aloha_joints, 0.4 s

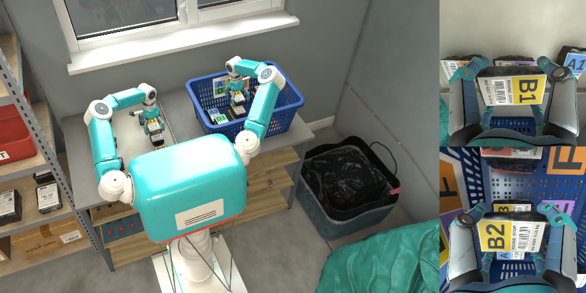R joints 112 70 -123 78 -63 71 63, 535 -445 129, -1 -10 -99, -71 70 -6, 102, tips 0 -59 125, 58 0 124, 0 57 124, -57 0 124. L joints 112 25 -102 72 -62 72 105, 515 26 114, 0 0 -100, 72 69 0, 101, tips 0 58 124, 57 0 124, 0 -56 124, -56 0 124. Torso joints 335. Base. Camera -848 212 1447, 62 -25 -75, -37 -93 0
[1.955, 0.440, -1.784, 1.248, -1.079, 1.254, 1.826, 0.80, 0.000, 0.058, 0.124, 0.057, 0.000, 0.124, 0.000, -0.056, 0.124, -0.056, 0.000, 0.124, 1.963, 1.214, -2.155, 1.366, -1.108, 1.236, 1.100, 0.81, 0.000, -0.059, 0.125, 0.058, 0.000, 0.124, 0.000, 0.057, 0.124, -0.057, 0.000, 0.124, 0.335, 0.000, 0.000, 0.000]

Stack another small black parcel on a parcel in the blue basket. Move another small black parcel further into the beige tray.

[1.955, 0.439, -1.783, 1.249, -1.079, 1.254, 1.827, 0.68, 0.000, 0.048, 0.125, 0.034, 0.004, 0.123, 0.002, -0.036, 0.124, -0.036, 0.004, 0.124, 1.953, 1.209, -2.160, 1.354, -1.114, 1.227, 1.111, 0.69, 0.000, -0.048, 0.126, 0.035, -0.004, 0.124, 0.001, 0.036, 0.124, -0.037, -0.004, 0.124, 0.335, 0.000, 0.000, 0.000]
